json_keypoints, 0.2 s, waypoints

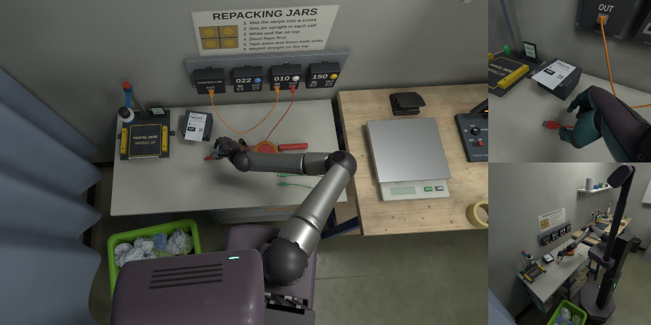R 476 302 65, -11 45 -88, 97 24 0, 19, tips 15 23 124, 15 70 125, 6 44 74, -10 40 66, -21 39 59. Base. Camera 19 106 1353, 31 5 -95, 15 -99 0
{"arm": {"points": [489.8, 247.8, 171.4, 457.2, 297.4, 65.3, 495.0, 307.0, 65.3], "thumb": [15.1, 22.9, 124.0], "index": [15.3, 70.3, 125.4], "middle": [6.1, 43.5, 74.3], "ring": [-10.2, 40.5, 65.9], "little": [-21.2, 39.4, 59.3]}, "base": [0.0, 0.0, 0.000]}

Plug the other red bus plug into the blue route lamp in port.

{"arm": {"points": [486.8, 253.4, 166.5, 453.9, 303.0, 60.4, 492.5, 312.8, 60.5], "index": [15.0, 70.2, 125.9], "middle": [6.0, 43.6, 74.5], "ring": [-10.3, 40.7, 65.1], "little": [-20.8, 39.4, 59.5]}, "base": [-0.2, 0.0, 0.000]}
